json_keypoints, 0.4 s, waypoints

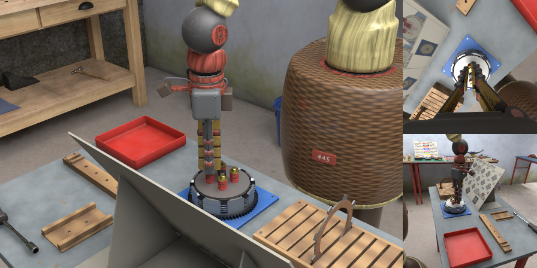R 488 -135 97, 0 0 -100, -86 -52 0, 6. Camera 1154 331 620, -71 -51 -49, -57 82 -3
{"arm": {"points": [489.0, -134.9, 216.8, 499.7, -128.1, 96.7, 477.3, -141.6, 96.8]}}

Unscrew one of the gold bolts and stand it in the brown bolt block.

{"arm": {"points": [488.7, -135.4, 216.2, 494.2, -127.6, 96.2, 482.1, -143.5, 96.3]}}
